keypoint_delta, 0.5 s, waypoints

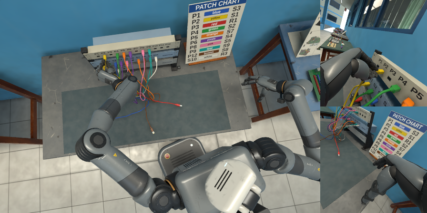R 483 971 294, -24 95 -18, -56 1 83, 96, tips 17 -13 122, 29 106 123, 6 107 125, -18 107 121. L -284 905 427, -17 38 91, 96 27 7, 0, tips 14 -39 124, 24 -54 126, 6 -49 123, -13 -40 64. Base. Camera 1196, 0 98 21, 100 0 0

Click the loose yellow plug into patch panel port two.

R499501504500500500500501500t500500500i500500500m500500500r500500500 L500502508514504501489497499t502509499i501494498m500485501r500500503 B500500500
